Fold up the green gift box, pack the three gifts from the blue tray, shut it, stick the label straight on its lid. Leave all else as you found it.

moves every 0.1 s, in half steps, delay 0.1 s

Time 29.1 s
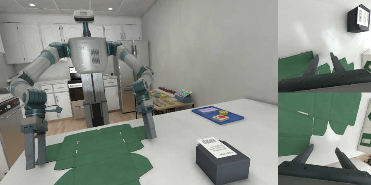C512 R396593366516587453528450418095e325522457 L508596408516587453528450418050e508527524

R484500543 L484500543
R484502545 L484502545
R484502545 L483502547
R483502547 L483502547
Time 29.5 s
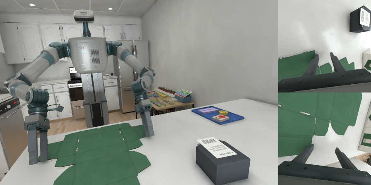C512 R394593372516586452528450418094e319525459 L506596414517586452528449418050e512530530

R483502547 L483502547
R483502547 L483502547
R483502547 L484502545
R484500545 L484502545
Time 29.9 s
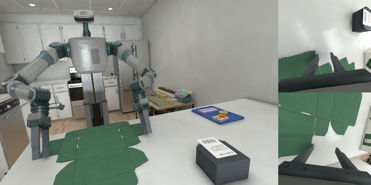C512 R392593378516586452528450418095e313526461 L503596421517586452528450418049e515532535

R486500546 L484502545
R487500540 L487502542
R488500536 L486502536
R490500530 L490500530
